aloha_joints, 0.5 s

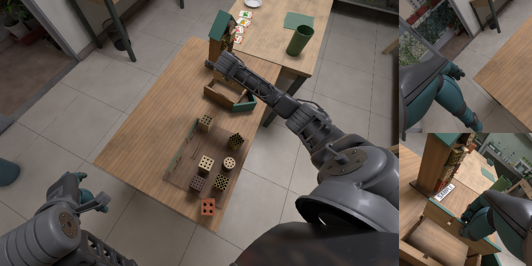R joints 17 46 -11 85 7 -88 80, 529 -586 136, 2 -6 -100, 22 -97 6, 2, tips 15 37 125, 24 54 125, 5 53 125, -10 43 56. L joints 15 -3 -19 136 -11 -115 12, 439 130 318, 0 0 -100, -100 0 0, 96, tips 15 12 123, 21 -106 124, 4 -106 125, -13 -107 122. Torso joints 413. Base. Camera 202 -43 794, 29 -30 -91, -71 -70 0
[0.258, -0.060, -0.335, 2.370, -0.196, -2.011, 0.207, 1.00, 0.015, 0.012, 0.123, 0.021, -0.106, 0.124, 0.004, -0.106, 0.125, -0.013, -0.107, 0.122, 0.292, 0.796, -0.191, 1.477, 0.117, -1.537, 1.397, 0.02, 0.015, 0.037, 0.125, 0.024, 0.054, 0.125, 0.005, 0.053, 0.125, -0.010, 0.043, 0.056, 0.413, 0.000, 0.000, 0.000]

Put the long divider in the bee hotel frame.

[0.258, -0.060, -0.335, 2.370, -0.196, -2.011, 0.207, 1.00, 0.015, 0.012, 0.123, 0.021, -0.106, 0.124, 0.004, -0.106, 0.125, -0.013, -0.107, 0.122, 0.291, 0.795, -0.174, 1.458, 0.160, -1.515, 1.365, 0.00, 0.015, 0.049, 0.121, 0.023, 0.050, 0.123, 0.005, 0.045, 0.121, -0.010, 0.043, 0.056, 0.413, 0.000, 0.000, 0.000]
